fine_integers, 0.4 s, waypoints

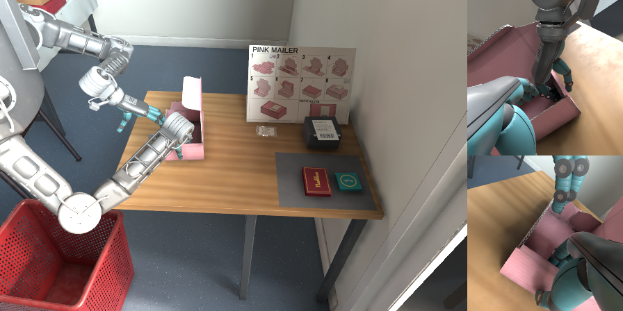R 492 -86 26, 0 -6 -100, 13 99 -6, 17, tips 15 38 123, 21 70 125, 4 71 125, -12 70 121. L 371 -22 104, 5 -1 -100, -99 12 -5, 96, tips 15 31 112, 21 -124 112, 4 -124 114, -12 -125 109. Base. Camera 489 -960 861, 16 70 -70, 98 -20 2
49215,-8635,2649,2016,31326,-943,1717,1527,3799,12251,2077,6978,12537,410,7054,12464,-1226,6950,12118,37065,-2154,10426,-20586,23260,-618,9600,1456,3067,11227,2083,-12395,11240,408,-12415,11367,-1238,-12479,10946,0,0,0

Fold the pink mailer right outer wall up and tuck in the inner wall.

49207,-8640,2486,2024,31330,-940,247,1646,4633,11939,2083,6199,12333,415,6841,12404,-1261,6765,12097,36593,-7585,8390,-20516,23330,-567,9600,1459,3093,11212,2082,-12360,11278,423,-12443,11399,-1244,-12492,10924,4,-2,5
